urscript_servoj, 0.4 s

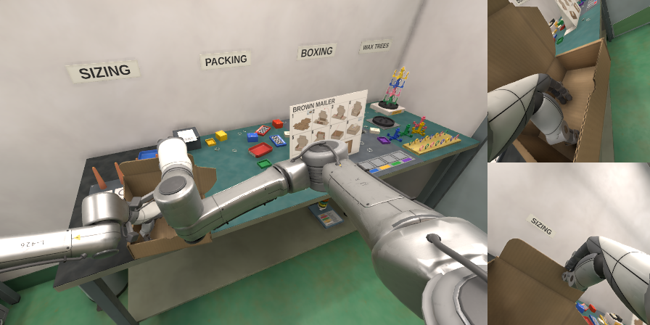R joints 67 37 -82 117 -14 -100 99, 670 -40 1084, 73 -7 -68, 67 -8 74, 0, tips 18 48 132, 22 61 136, 6 60 135, -11 44 66. L joints 73 45 -98 103 47 -29 41, 634 42 838, 2 0 -100, -56 83 -1, 65, tips 12 -9 133, 26 -90 135, 7 -91 135, -11 -43 69. Torso joints 734. Base. Head -23 37. Camera 131 -34 1447, 74 -31 -60, -39 -92 0
servoj([1.1764, 0.6379, -1.4291, 2.0458, -0.2363, -1.7403, 1.7344]) # right
rq_move(255) # right
set_thumb([0.018, 0.048, 0.132]) # right
set_index([0.022, 0.061, 0.136]) # right
set_middle([0.006, 0.060, 0.135]) # right
set_ring([-0.011, 0.044, 0.066]) # right
servoj([1.2682, 0.7928, -1.7044, 1.7987, 0.8267, -0.5033, 0.7141]) # left
rq_move(95) # left
set_thumb([0.012, -0.009, 0.133]) # left
set_index([0.026, -0.090, 0.135]) # left
set_middle([0.007, -0.091, 0.135]) # left
set_ring([-0.011, -0.043, 0.069]) # left
set_torso([0.734])
set_base([0.000, 0.000, 0.0000])
set_head([-0.3955, 0.6447])

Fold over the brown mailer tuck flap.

servoj([1.1530, 0.6210, -1.4995, 2.0252, -0.3519, -1.7637, 1.7774]) # right
rq_move(254) # right
set_thumb([0.023, 0.082, 0.112]) # right
set_index([0.021, 0.038, 0.124]) # right
set_middle([0.006, 0.040, 0.123]) # right
set_ring([-0.011, 0.045, 0.062]) # right
servoj([1.2490, 0.7834, -1.7077, 1.7762, 0.8171, -0.4883, 0.7078]) # left
rq_move(101) # left
set_thumb([0.012, -0.012, 0.134]) # left
set_index([0.026, -0.090, 0.136]) # left
set_middle([0.007, -0.090, 0.135]) # left
set_ring([-0.011, -0.044, 0.069]) # left
set_base([0.000, 0.000, 0.0001])
